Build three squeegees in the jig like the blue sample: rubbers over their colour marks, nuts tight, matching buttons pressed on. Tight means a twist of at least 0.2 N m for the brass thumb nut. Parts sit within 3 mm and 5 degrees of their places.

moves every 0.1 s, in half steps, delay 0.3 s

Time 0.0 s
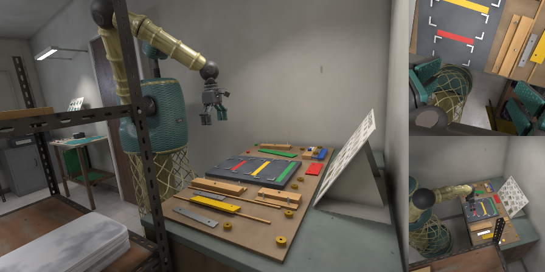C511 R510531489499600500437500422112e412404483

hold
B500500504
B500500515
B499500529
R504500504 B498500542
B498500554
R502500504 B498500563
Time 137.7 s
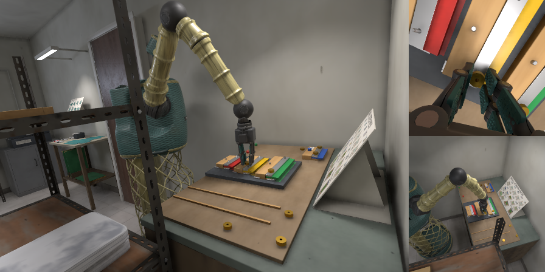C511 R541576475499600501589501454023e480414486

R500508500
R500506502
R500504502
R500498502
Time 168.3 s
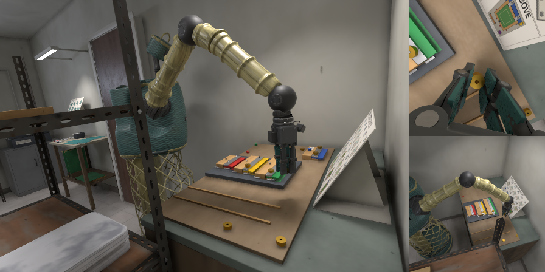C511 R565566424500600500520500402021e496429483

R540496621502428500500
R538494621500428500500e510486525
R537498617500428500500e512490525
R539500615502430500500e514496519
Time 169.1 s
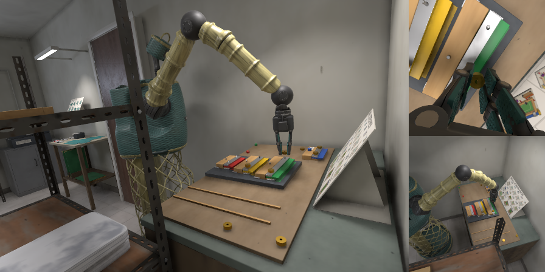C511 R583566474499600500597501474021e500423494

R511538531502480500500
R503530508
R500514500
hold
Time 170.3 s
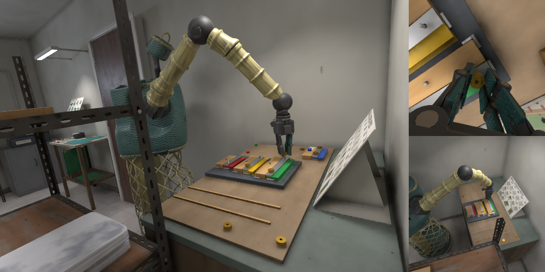C511 R588574489499600501600501505021e506428495

hold
R500502500
R500506500
R500506500
R500504500
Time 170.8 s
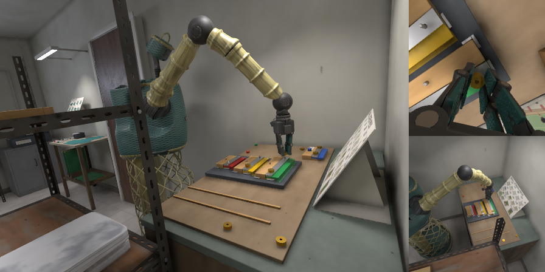C511 R588574489499600501600501505021e506428495

R500504500
R500504500
R500506502
R500508502
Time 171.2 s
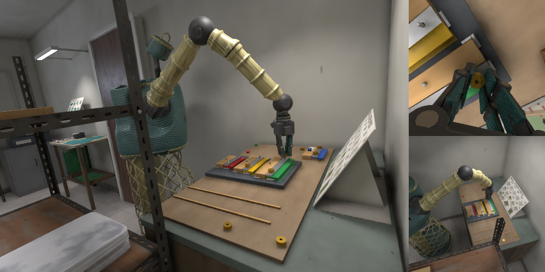C511 R588576489499600501600501505021e507429494

R500510500
R500506500
hold
R500500500
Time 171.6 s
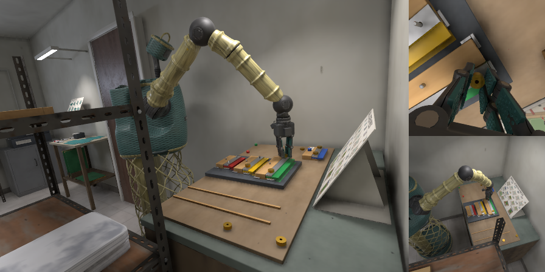C511 R589578489499600501600501505021e508430494

hold
R500500500
R500500500498508498500
R500498500498546500500
R500498500498586500500
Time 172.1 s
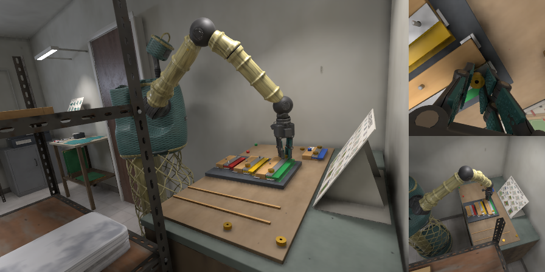C511 R589578489499600501600501505021e508431494

R500498500498606500500
R502498498498610500500
R500498498500610502500
R500498498500608502500e534494578
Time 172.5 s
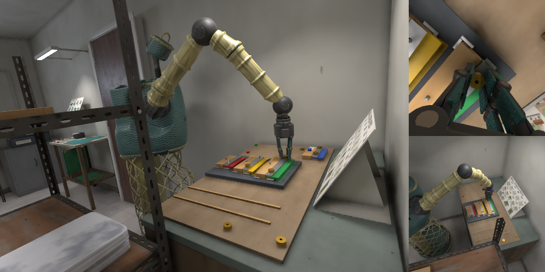C511 R588578489500600501592500462021e513427504

R500498498498608502500
R500498498498610502500
R500498498498610500500
R500498498498608500500
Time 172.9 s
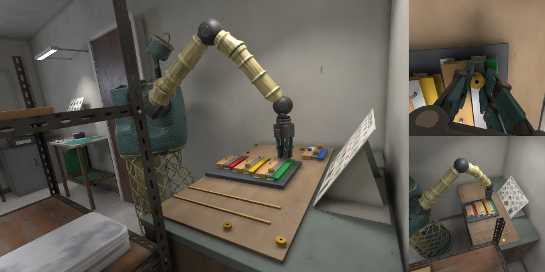C511 R589578489499600501534502406021e520426520

R498498498498608502500
R498498496498610502500
R498500496498610500500
R498500496500608500500
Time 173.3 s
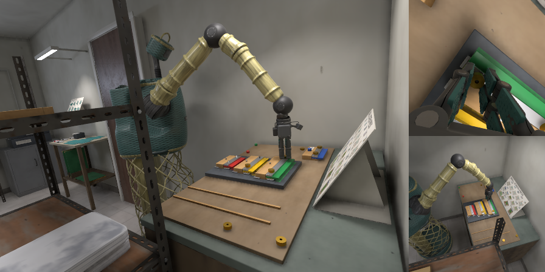C511 R589578489499600501453501412021e527428535

R498498496500608500500e528528572
R498498496500610502500
R498500498498610502500
R498500498498608502500
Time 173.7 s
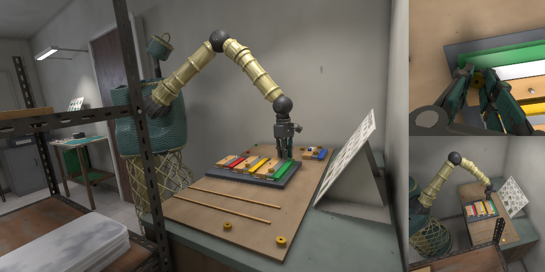C511 R589578489500600502403500475021e533433549

R496498498498608502500
R496498498498610502500
R496500498498610502500e521544559
R496500498500608502500
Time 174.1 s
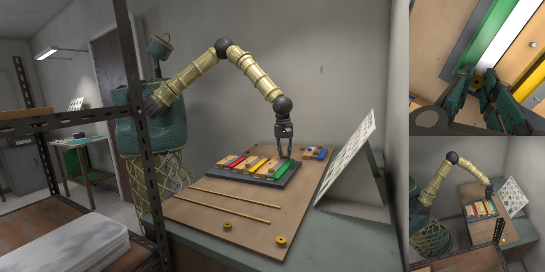C511 R589578489500600502417499555021e538440563

R498498498500608502500e516544549
R498498498500610502500
R498500500498608502500
R498500500498600500500e511538535
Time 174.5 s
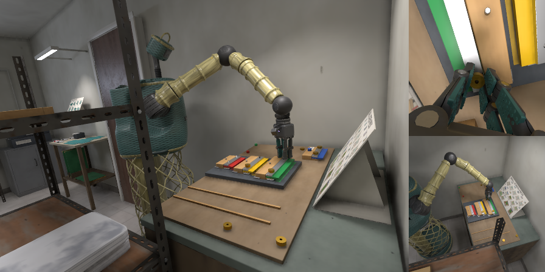C511 R589578489500600501484499599021e542449574

R498498500500564500500
R498498498500524500500
hold
hold
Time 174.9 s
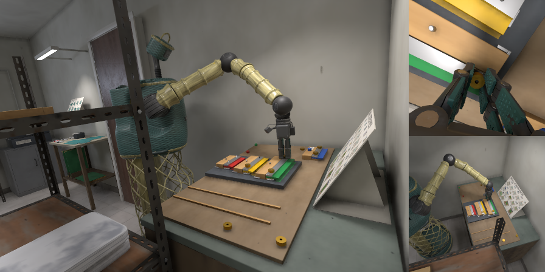C511 R589578489500600500557500582021e544456581

R500498500
hold
hold
hold
R500498500500500500500
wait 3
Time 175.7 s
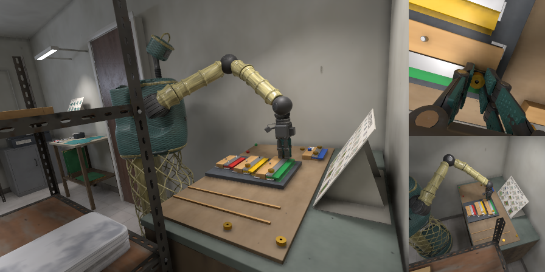C511 R589578489500600500561500579021e545456581

R498500498500454500511e483440441
R498498498500406500500e470410406
R500498496502390500500
R500498500502392500500
R502496506500392500500
R500498504500392500500
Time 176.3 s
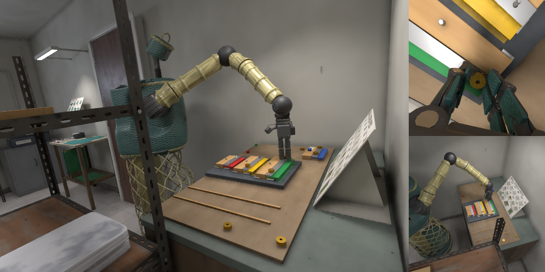C511 R588579488500600501499499600032e540444567

R498498498500392500500
R498500498500392500500
R500498502500390500500
R500498502500390500500
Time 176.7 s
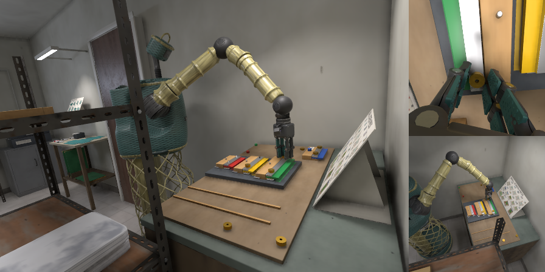C511 R588578488500600501433499574032e535435554

R500498500502392500500
R500500500502392500500
R500500500500392500500
R500498502500392500500
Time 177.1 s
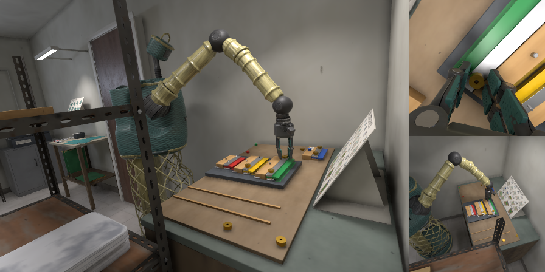C511 R588578489499600501400499500032e528429539

R500496502500392500500
R498498500500392500500
R498500500500392500500
R500500500502392500500
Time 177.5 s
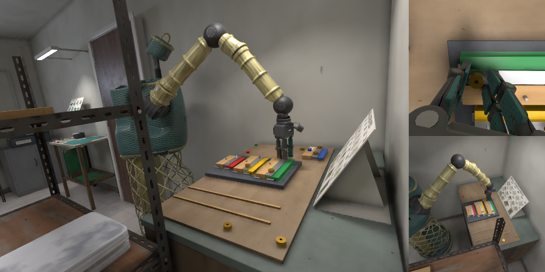C511 R589578489499600500433500426032e522426524

R500498502502392500500
R500498500500394498500
R500500500500394498500
R500500502500392500500
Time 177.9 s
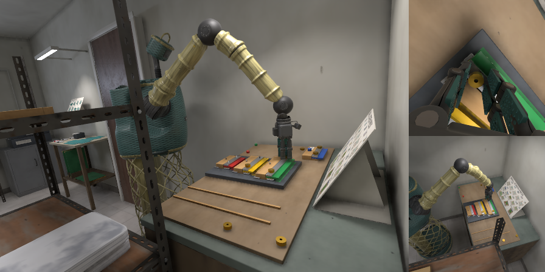C511 R588578488499600501510501400032e515427509

R500500502500392500500
R498500500500392500500
R498500500500392500500
R500498502500400498500
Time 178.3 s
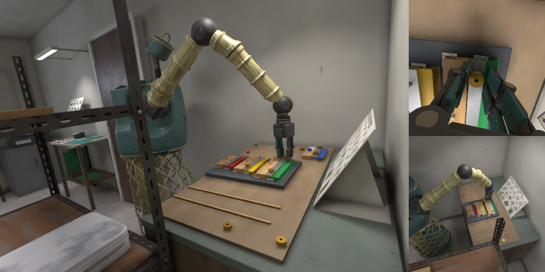C511 R589578489499600500580501440032e508431494

R500498502500438498500
R500498502500480500500
hold
R500500502500500500500
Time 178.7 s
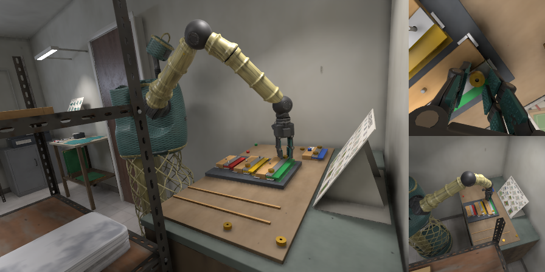C511 R589578488500600500600500504032e502436483

hold
R498500500500508500468
R500498500500548500500
R500498502500588500500
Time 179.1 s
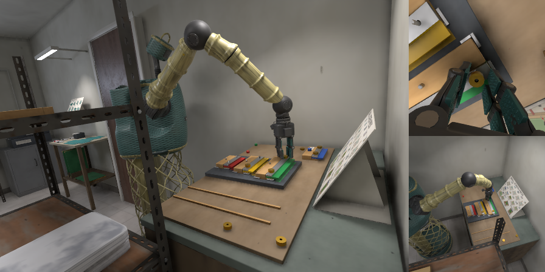C511 R589578488500600500600500505032e502436483

R500498500500606500500
R500498500500610500500
R500498500500610502500
R500498500500608502500
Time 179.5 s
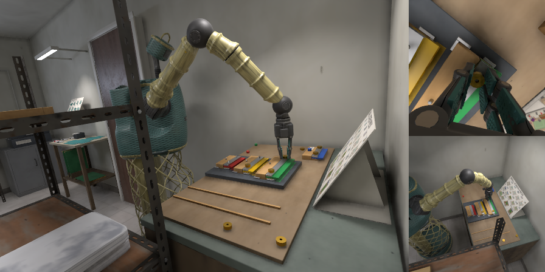C511 R588578489500600500588500452021e507431492

R500498500498608502500
R500498498498610502500
R500498498498610502500
R500498498498608500500
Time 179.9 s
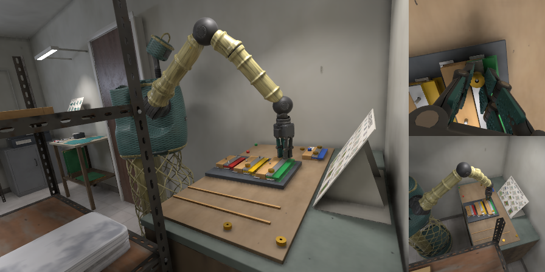C511 R588578489499600501524501403021e514427506

R500498498498608500500
R500498498498608502500
R500498498498608502500
R500498498498608502500
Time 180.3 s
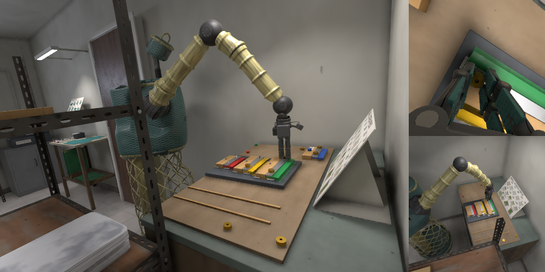C511 R588578489500600502444501417021e520426521

R498498498498610500500
R498498498498610500500
R498498498498608502500
R498498498498608502500
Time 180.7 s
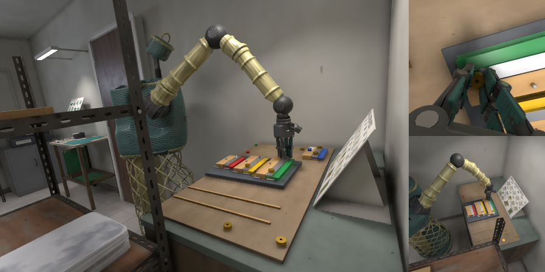C511 R589578489500600502401500486021e527428536

R498498498498608502500
R498498498498608502500
R498498498498608502500
R498498498498610502500
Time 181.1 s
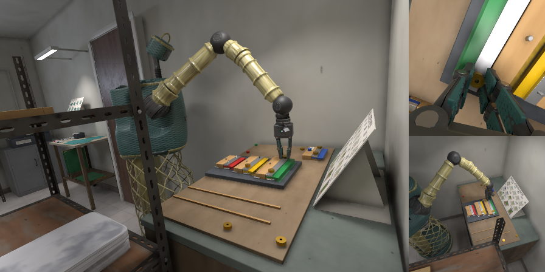C511 R589578489500600502423499564021e533433551

R498498498500610502500
R498500498500608502500
R498500498498608502500
R498500498498602502500e518544553
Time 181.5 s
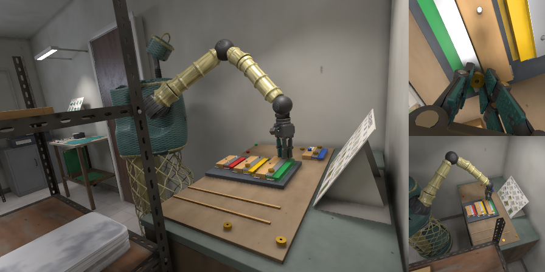C511 R589578489500600501496499600021e539441564

R498498498498562500500
R498500498498520500500
hold
R498498498
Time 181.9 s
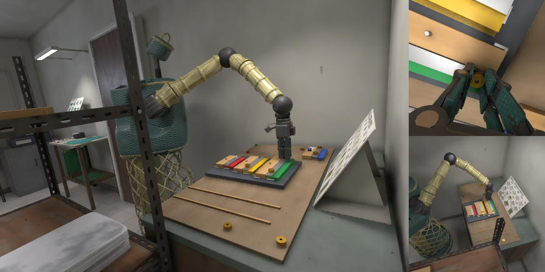C511 R589578489500600501559499581021e542449574

R500500500500500500500
hold
hold
hold
R500500500500500500500
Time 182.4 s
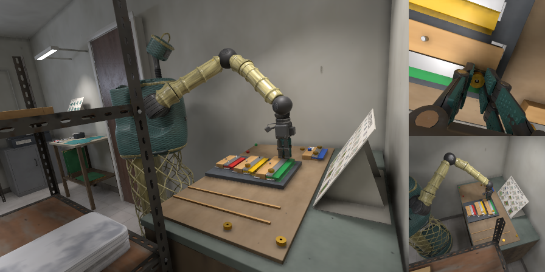C511 R589578489500600500561500579021e542449574

hold
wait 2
R500500500500490500511e497490488
R498498498500452500500e484458451
R498498498500410500500
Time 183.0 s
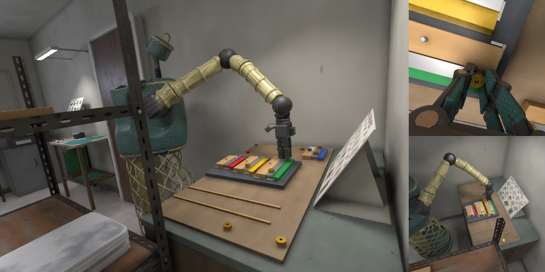C511 R589578489500600500561500579021e542449574

R498496498500392500500
R498498502500390500500
R500500504500392500500
R500500500500392500500
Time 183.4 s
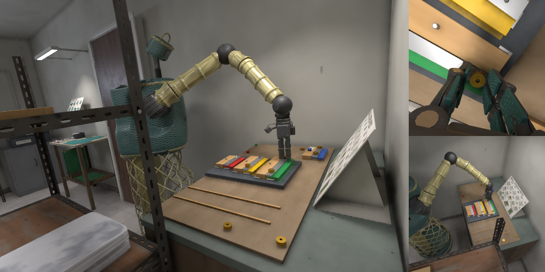C511 R588578488500600500520500598032e538440563

R500498498502392500500
R500498500500392500500
R500498502500392500500
R498500502500392500500
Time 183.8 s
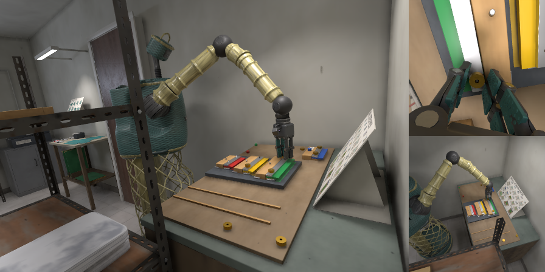C511 R589578488500600501441500581032e533432549

R500500500500392500500
R500500500500392500500
R500498500500392500500
R500498500500392500500
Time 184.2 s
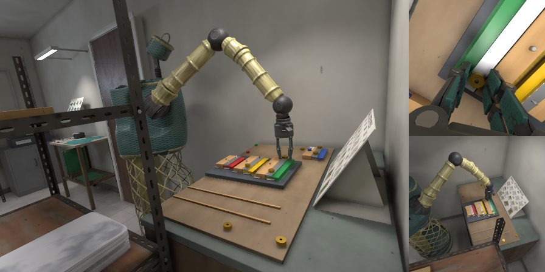C511 R588578489500600501401500511032e526428534

R498500502500392500500
R498500500500392500500
R500498500500392500500
R500498500500392500500
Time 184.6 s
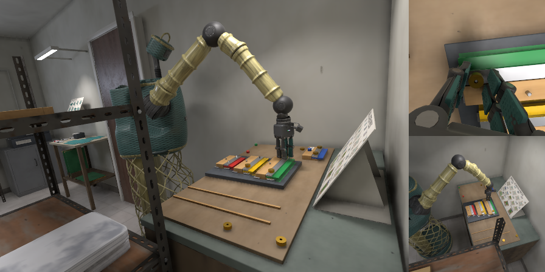C511 R589578488499600500425500434032e520426520

R500500502500392500500
R500500502500392500500
R500500500500392500500
R498500500500392500500
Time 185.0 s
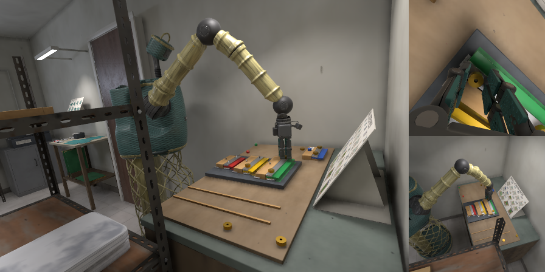C511 R588578488499600500499500400032e513428505

R498500500502392500500
R500500502502392500500
R500500502500392498500e466534430
R500498502500400498500
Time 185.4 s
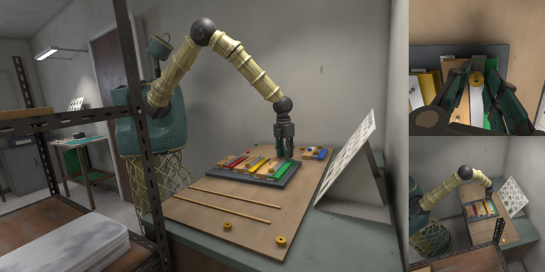C511 R588578488499600500573501432032e506432490

R500498500500438500500
hold
R500500504500498500500
hold
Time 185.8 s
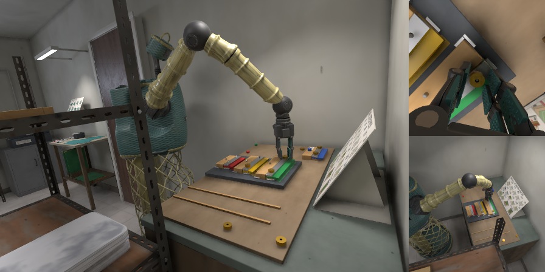C511 R588578488500600500600500501032e500439478

hold
hold
R500500500500546500468
R500498502500592500500
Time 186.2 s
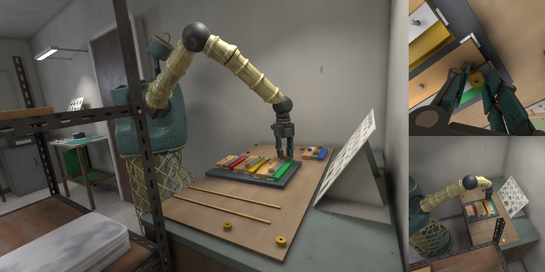C511 R588578489500600500600500505032e500439478

R500496504500608500500
R500496502500608500500
R500496500500608502500
R500496500500610502500
